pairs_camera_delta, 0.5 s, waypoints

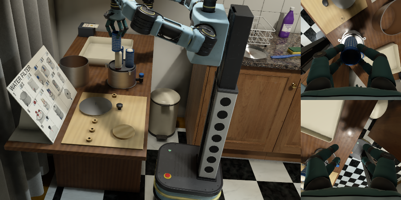R -25 -434 1847, -8 84 54, 92 -15 36, 55, tips 18 -36 131, 19 36 131, -19 36 131, -19 -36 131. L -173 -336 1537, -7 84 54, -84 -33 42, 26, tips 20 20 131, 19 -22 131, -19 -22 131, -19 21 131. Base. Camera 1681, 7 -84 -54

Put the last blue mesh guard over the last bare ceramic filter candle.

R: position x=+0 y=+0 z=+0 rotation rx=-0.1 ry=+0.0 rz=+0.0 grip=+1 thumb thumb_x=+0 thumb_y=+1 thumb_z=+0 middle middle_x=+0 middle_y=+0 middle_z=+0 ring ring_x=+0 ring_y=+0 ring_z=+0 | L: position x=+10 y=-12 z=+24 rotation rx=+0.5 ry=-3.1 rz=-1.6 grip=-15 thumb thumb_x=-1 thumb_y=-6 thumb_z=-2 index index_x=+1 index_y=+11 index_z=-4 middle middle_x=+1 middle_y=+10 middle_z=-3 ring ring_x=+1 ring_y=-11 ring_z=-4 | base forward=+0 left=+0 turn_left=+0.0
